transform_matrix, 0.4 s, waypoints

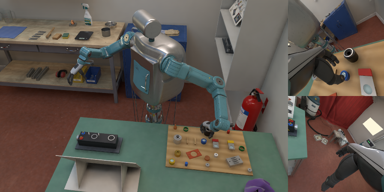R 472 -315 249, 0 0 -100, 100 0 0, 96, tips 15 -12 123, 21 106 124, 4 106 125. L -52 512 87, 0 0 -100, 10 100 0, 42, tips 15 -18 124, 24 -75 125, 6 -76 125. Base. Camera 866 1157 1283, -43 -64 -64, -83 56 -1
right matrix: -0.001 1.000 0.000 0.472 1.000 0.001 0.000 -0.315 0.000 0.000 -1.000 0.249; gripper: 0.096; thumb: 0.015 -0.012 0.123; index: 0.021 0.106 0.124; middle: 0.004 0.106 0.125
left matrix: -0.995 0.096 0.004 -0.052 0.096 0.995 -0.003 0.512 -0.005 -0.002 -1.000 0.087; gripper: 0.042; thumb: 0.015 -0.018 0.124; index: 0.024 -0.075 0.125; middle: 0.006 -0.076 0.125
base: 0.000 0.000 0.000

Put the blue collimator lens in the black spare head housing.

left matrix: -0.995 0.096 0.003 -0.038 0.096 0.995 -0.002 0.513 -0.003 -0.001 -1.000 0.034; middle: 0.006 -0.075 0.125
